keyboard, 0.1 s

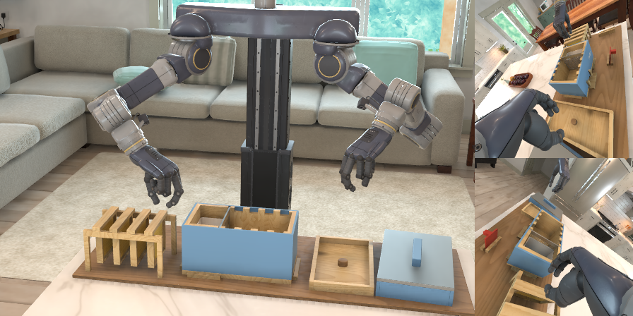R -166 614 1544, 2 100 1, 94 -2 -33, 22, tips 16 28 123, 24 65 125, 6 65 124, -10 41 65, -21 39 59. L 299 577 1581, 0 100 0, 82 0 57, 32, tips 15 -23 124, 24 -70 125, 7 -71 125, -10 -40 66, -22 -39 60. Base. Camera 792, 0 31 95, 100 -1 0

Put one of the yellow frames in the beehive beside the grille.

R> a6 f4 q3 z5
